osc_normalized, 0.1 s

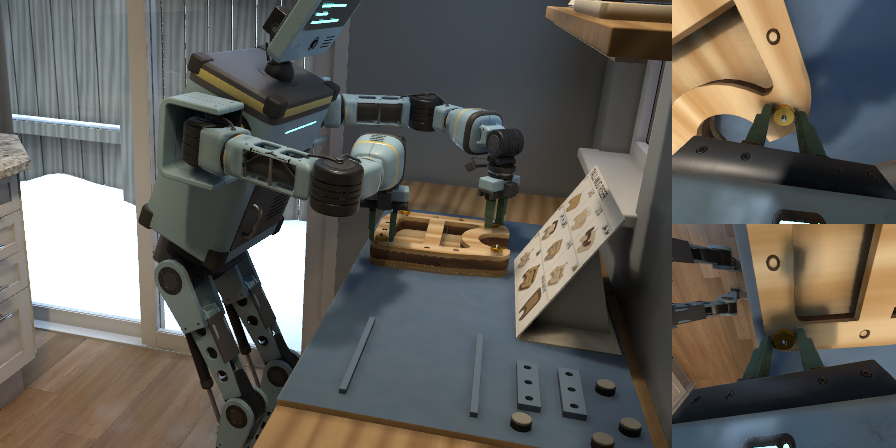R 375 -7 80, 0 0 -100, 95 32 0, 35. L 596 245 81, 0 0 -100, 45 89 0, 34. Base. Camera 844 -1482 638, -35 88 -33, 92 39 5

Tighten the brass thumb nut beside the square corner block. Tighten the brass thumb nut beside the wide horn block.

[-0.001, -0.002, 0.003, -0.001, 0.000, 0.338, 0.37, 0.000, 0.000, 0.000, 0.002, 0.007, 0.338, 0.37, 0.000, 0.000, 0.000]
